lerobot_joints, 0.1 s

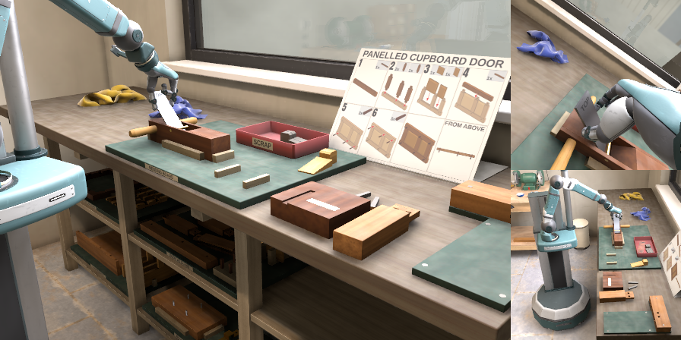R joints -91 12 111 17 18, 23 549 127, -18 6 -98, 22 98 2, 24, tips 13 19 124, 14 73 125, 7 45 63. Torso joints 523. Base. Camera 1089 -437 410, -57 75 -32, 80 60 -3
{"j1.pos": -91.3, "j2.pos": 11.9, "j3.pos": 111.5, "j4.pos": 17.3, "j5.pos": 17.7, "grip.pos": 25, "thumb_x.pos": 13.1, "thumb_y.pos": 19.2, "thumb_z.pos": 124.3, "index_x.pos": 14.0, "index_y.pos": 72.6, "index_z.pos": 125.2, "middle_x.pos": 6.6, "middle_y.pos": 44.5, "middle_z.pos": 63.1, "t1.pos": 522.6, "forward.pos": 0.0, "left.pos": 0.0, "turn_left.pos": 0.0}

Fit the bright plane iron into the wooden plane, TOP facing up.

{"j1.pos": -89.9, "j2.pos": 12.8, "j3.pos": 112.8, "j4.pos": 15.5, "j5.pos": 15.7, "grip.pos": 10, "thumb_x.pos": 16.2, "thumb_y.pos": 48.7, "thumb_z.pos": 116.2, "index_x.pos": 18.9, "index_y.pos": 43.0, "index_z.pos": 116.1, "middle_x.pos": 6.6, "middle_y.pos": 44.6, "middle_z.pos": 63.0, "t1.pos": 522.6, "forward.pos": -0.1, "left.pos": 0.0, "turn_left.pos": 0.0}
